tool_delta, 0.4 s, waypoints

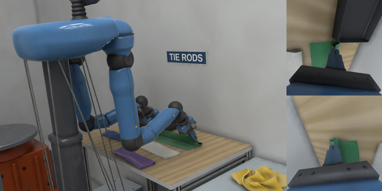R 213 629 1691, 41 85 32, -67 52 -52, 3. L 42 628 1891, 42 85 32, 67 -53 52, 3. Base. Camera 1544, -2 22 98, 100 9 0

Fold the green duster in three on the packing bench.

R500522499512500500497 L501478499489500500497 B500500500
